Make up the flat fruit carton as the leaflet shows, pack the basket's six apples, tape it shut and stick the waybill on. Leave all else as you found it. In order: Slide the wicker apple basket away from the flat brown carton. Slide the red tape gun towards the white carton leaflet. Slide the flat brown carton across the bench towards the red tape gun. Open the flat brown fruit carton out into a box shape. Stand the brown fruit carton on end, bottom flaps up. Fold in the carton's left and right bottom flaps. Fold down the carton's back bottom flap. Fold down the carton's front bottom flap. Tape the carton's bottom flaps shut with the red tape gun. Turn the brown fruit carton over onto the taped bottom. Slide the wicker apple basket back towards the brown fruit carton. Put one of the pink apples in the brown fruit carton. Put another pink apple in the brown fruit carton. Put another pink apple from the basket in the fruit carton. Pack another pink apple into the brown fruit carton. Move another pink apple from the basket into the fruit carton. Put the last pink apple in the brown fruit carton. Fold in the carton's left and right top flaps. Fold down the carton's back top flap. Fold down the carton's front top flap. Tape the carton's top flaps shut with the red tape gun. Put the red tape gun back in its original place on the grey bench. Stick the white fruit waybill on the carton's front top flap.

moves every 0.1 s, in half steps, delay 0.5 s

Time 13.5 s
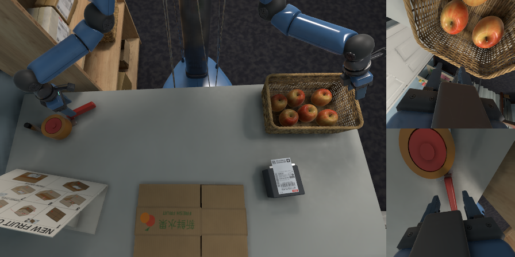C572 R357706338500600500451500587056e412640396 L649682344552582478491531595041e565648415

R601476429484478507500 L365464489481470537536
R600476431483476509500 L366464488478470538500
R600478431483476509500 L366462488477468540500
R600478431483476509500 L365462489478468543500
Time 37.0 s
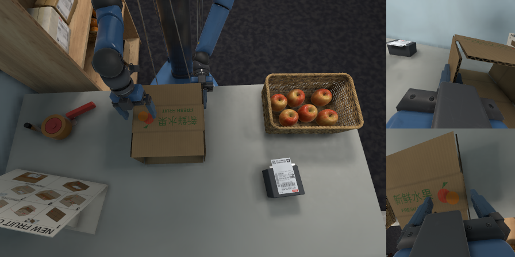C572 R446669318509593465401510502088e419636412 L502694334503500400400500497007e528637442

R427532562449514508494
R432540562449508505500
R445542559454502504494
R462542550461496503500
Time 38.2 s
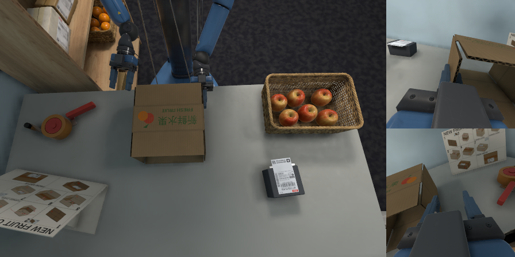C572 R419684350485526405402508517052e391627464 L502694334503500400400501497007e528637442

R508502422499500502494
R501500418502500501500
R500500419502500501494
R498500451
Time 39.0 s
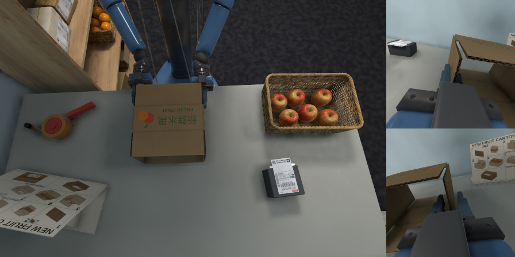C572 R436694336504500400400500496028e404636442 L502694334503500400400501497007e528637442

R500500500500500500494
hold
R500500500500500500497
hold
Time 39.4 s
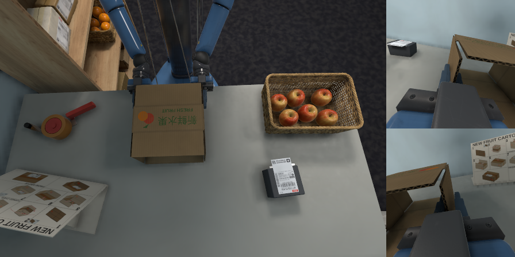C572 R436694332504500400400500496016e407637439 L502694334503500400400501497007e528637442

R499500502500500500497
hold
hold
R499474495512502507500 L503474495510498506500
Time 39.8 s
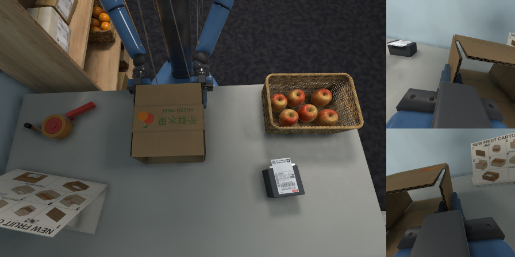C572 R436694332504500400400500496007e407637439 L502694334503500400400501497007e528637442

R499448490524502511500 L503448490524498511500
R500438493525500512500 L504438493525498512500
R499448495523498513500 L503448495523496513500
R497464494521498512500 L502462492519496511500
R499472490519500511500 L502472489519496511500
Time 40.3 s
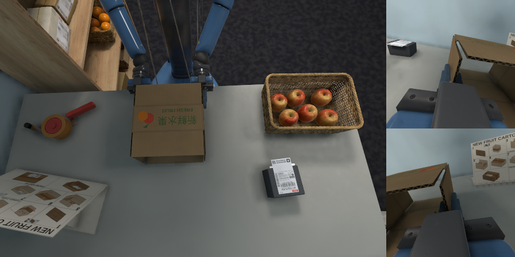C572 R436694332504500400400500496007e407637439 L502694334503500400400501497007e528637442

R500476488519498511500 L502474489519496511500
R499474490517498510500 L502472489517496510500
R499472490519498511500 L502472489519496511500
R500474488523496513500 L504474489522494515500
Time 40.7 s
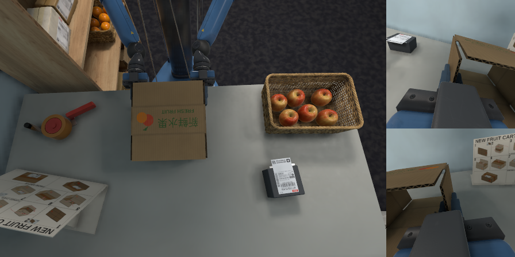C572 R437683330504518402400493495007e402634450 L502683332504518402400493495007e533634452

R500476488522494515500 L503474488522492515500
R499478486523494516500 L501476487523492513500
R499478481528492519500 L503476483528490519500
R501476478537486524500 L503474474536484525500
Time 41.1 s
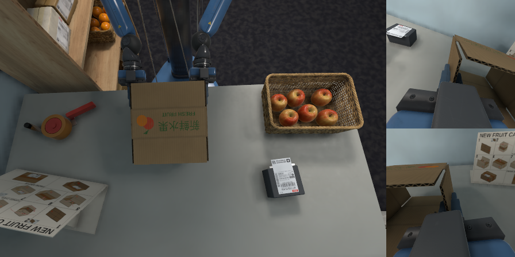C572 R437676328503535406401486491007e402633452 L502677330504535406401486491007e532634455

R503476474540478530500 L504476477539476529500
R504482477537470533500 L505480480537470533500
R505488480532464532500 L504486481532464532500
R504488481530462531500 L504490486530460531500
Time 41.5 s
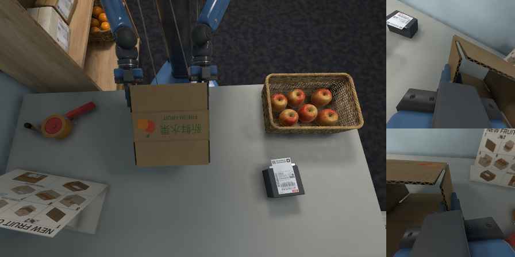C572 R437672325503549413404479484007e405634450 L503672328504549413403479484007e530635452

R504492481530460529500 L504490489530458529500
R504494481532458525500 L503492490529458526500
R501494478534460522500 L502494489534458522500
R499498474537460519504 L500494484537460519504
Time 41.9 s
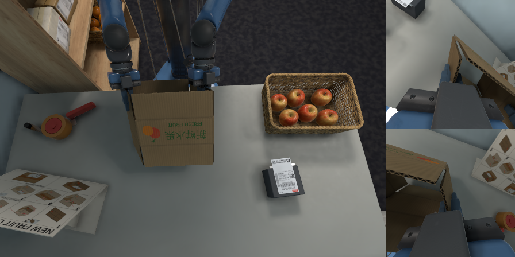C572 R438667320503572431414467461007e411637436 L503667323503572431414467462007e524637439

R499504465541458517504 L499498486538458517504
R502512453541456517504 L496506495538454517504
R505516443529452517504 L488510514527452518504
R515518437510448515500 L481512542507448516500
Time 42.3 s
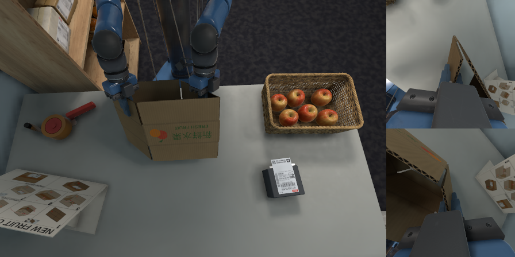C572 R439665316504587451438463430008e416637418 L504666321504587451438464430008e520637424

R531516430494464510504 L463510564492464514504
R547510423484498507500 L445506575483496509500
R562506425483514506504 L428502569481514505504
R577506434486512504504 L415504560486512504504
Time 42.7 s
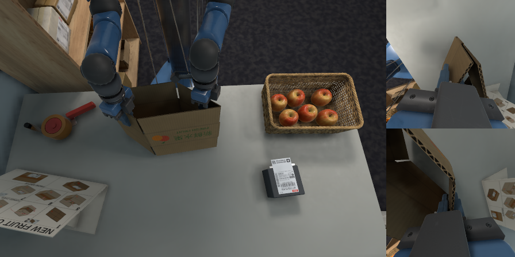C572 R439666307501598480465481408012e421631394 L503666320503598481465483408012e517634405

R587510449493500500500 L411508546494500503500
R590516469497484501500 L412514532496484502500
R569518484498482499500 L431514520496482502504
R532516497498490499500 L464514510
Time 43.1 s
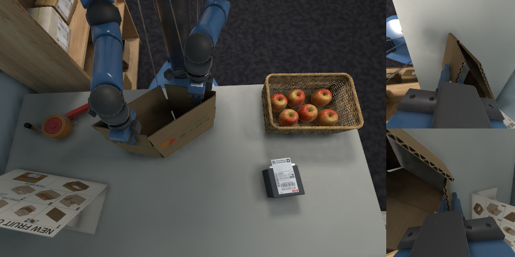C572 R445669290498598481486480403008e427623378 L496669332498598481486481403009e517636416

R508514502 L491514504
hold
hold
hold
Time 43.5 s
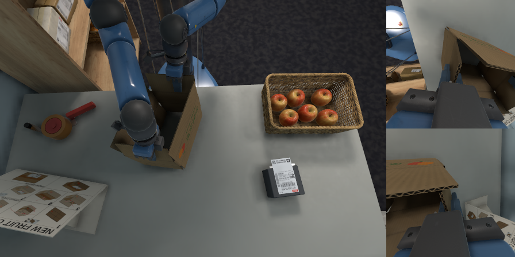C572 R463670279496597475487475404007e437612368 L477670343498597476487476404007e517637423

L499502497500500500500
hold
hold
hold
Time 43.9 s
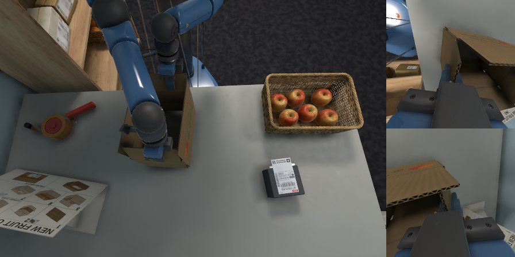C572 R467671279496597474492474404007e439610367 L473671344497597474492474404007e516637423

L500500500500500500500
hold
hold
hold
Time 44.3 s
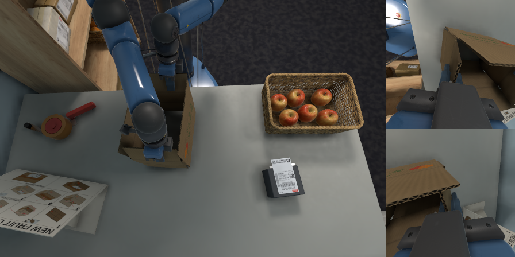C572 R467671278496597475492474404007e439610367 L473671344497597475492475404007e516637423

R500512500499502497490 L498500499500500500517
hold
hold
hold
hold
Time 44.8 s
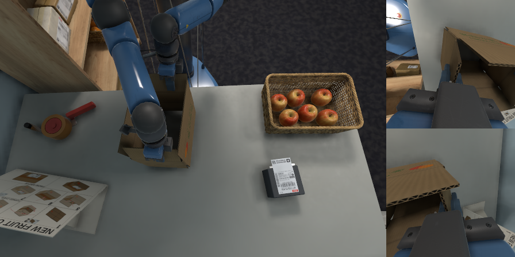C572 R467671278497597475492475404007e439610367 L473671344497597475492475403007e516637422

L516488500494502499500
L540472502492502498500
L545446510481502501500
L532418516466502503475
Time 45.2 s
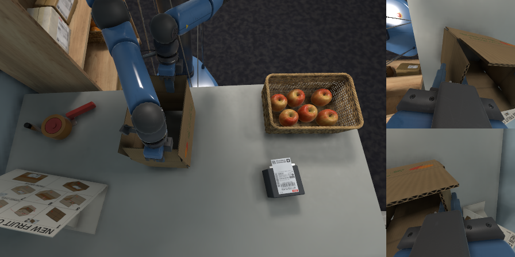C572 R467671278497597475492475404007e439610367 L473671344497597476493476403024e516637422

L516418525459510499500
R497512501 L500444532460526489500
L493472533471542479500
L488490528482554471500
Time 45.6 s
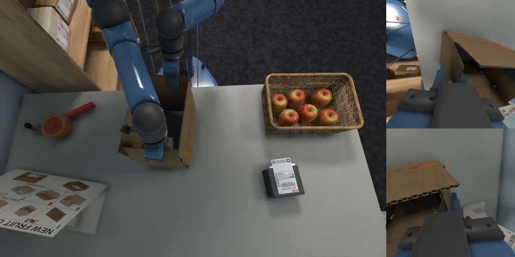C572 R467671278496597475492475403007e439610367 L478666344498596471492471405024e518637424

L486500520488558465500
L486504513489560463500
L483506506489560463500
L479510500489560463500
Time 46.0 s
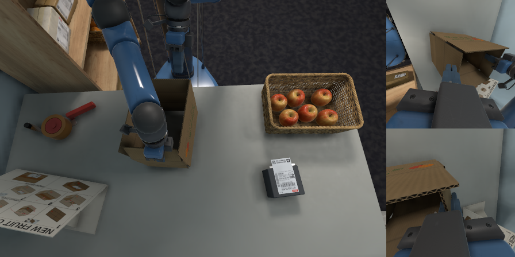C572 R467670278497597475492475404007e439610367 L481651352494583444471445421000e529637440

L474516497488560465500
L471522495488560465500
L469526494488560465500
L466530492488560465500
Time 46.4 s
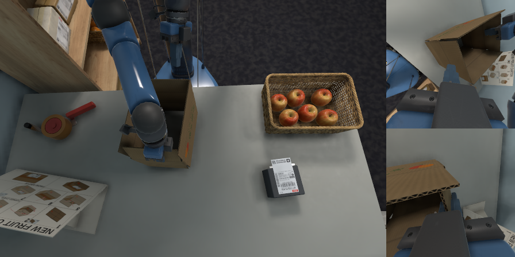C572 R467670278497597475492475404007e439610367 L478651355491580440432451446000e533636443

L462534490488560465500
L460538489488560465500
L463526481489544475500
L467508469
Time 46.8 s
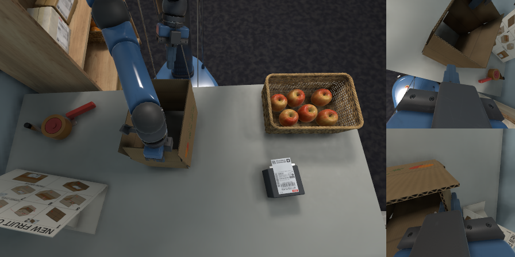C572 R467670278497597475492475404007e439610367 L472656354483577439403475494000e534636444

L476498461
L487496458501500498500
L494500458
L496506454
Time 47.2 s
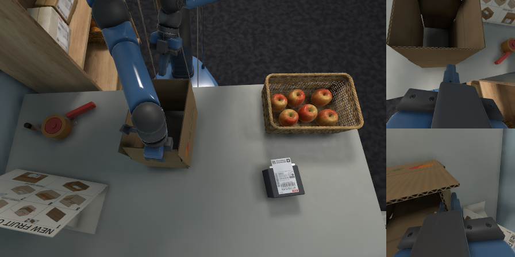C572 R467670278497597475492475404007e439610367 L464663352477577440406498533000e533636442

L495514456
L496524459
L497522468
hold
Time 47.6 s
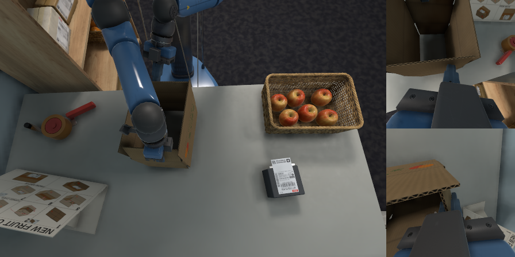C572 R467670278497597475492474404007e439610367 L460663343477577440407501537000e525637435

hold
R498512503499502497540 L499502495
R498512503499502497540 L499510490
R498512503501500498540 L498518483
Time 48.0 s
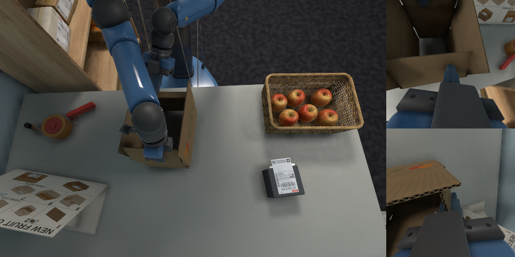C572 R467670278497597474492474404007e439610367 L459667335477577441407501537000e522638431

R492504507501500498540 L498524483
R484490507499502497540 L500528488
R478480510498502499540 L501526494
R473472515499500497540 L499522497
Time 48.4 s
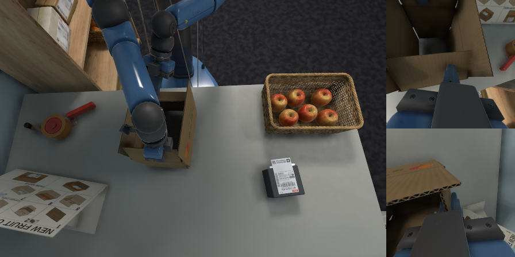C572 R467670278497596474491474404009e439610367 L459668334477577440407501537000e521638431

R468470519503500490534 L499522502
R465472521506500482500 L501520503
R466474522507500472500
R472478525510498467500
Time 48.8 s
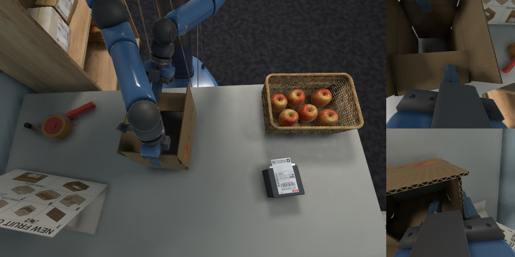C572 R464669280498597474491474404060e436613370 L459672331477576440407501537000e521638430

R484480537513498477500
R496480551512498491500
R504490553508498498500
R507504548 L501506503502500501500
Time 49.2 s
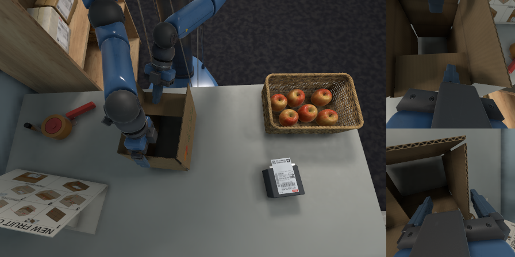C572 R458663284508597477489478403094e432617373 L459674331477576439407501537000e521638429

R506516545502500501500
R505522544 L500504500
R504528541506500501500
R503530539512498500500
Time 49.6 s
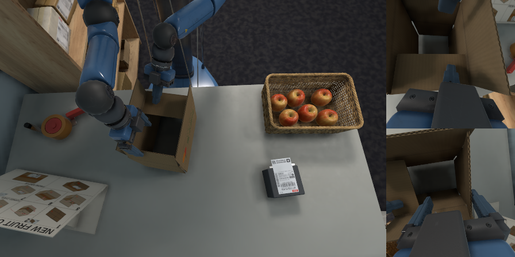C572 R455658293522596485487487402094e425621377 L458674331477576440407501537000e521638430

R502532533514496499500
R500538528514496499500
R501538522513498498500
R500538516512500500500
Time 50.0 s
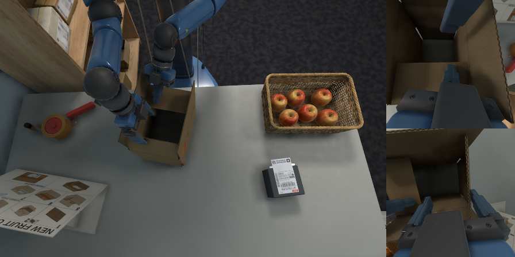C572 R456662302521597485487488402094e425626385 L459675331476577440407500537000e521638430

R499536509
R500536504504500500500
R499530502
R500520500
